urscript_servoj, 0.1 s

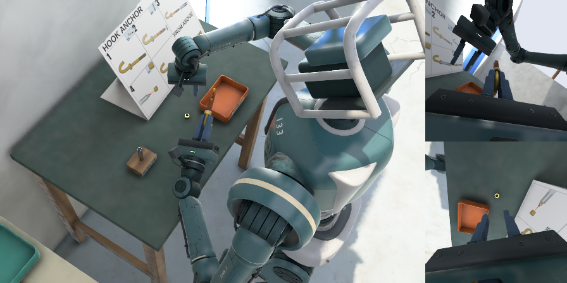R joints 68 29 -76 96 -113 100 -57, 468 -123 943, 3 -11 -99, 86 50 -3, 33. L joints 1 26 -41 107 141 -33 86, 351 -41 988, 29 -91 28, -91 -17 38, 9. Torso joints 456. Base. Camera 7 586 2043, 24 -46 -85, -84 -53 6
servoj([1.1868, 0.4981, -1.3209, 1.6717, -1.9798, 1.7469, -0.9957]) # right
rq_move(179) # right
servoj([0.0169, 0.4500, -0.7161, 1.8695, 2.4668, -0.5682, 1.5067]) # left
rq_move(234) # left
set_torso([0.456])
set_base([0.000, 0.000, 0.0000])

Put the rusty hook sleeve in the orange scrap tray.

servoj([1.3490, 0.4913, -1.3908, 1.7619, -1.8616, 1.8290, -0.7943]) # right
servoj([0.0162, 0.4493, -0.7156, 1.8705, 2.4670, -0.5683, 1.5064]) # left
rq_move(254) # left
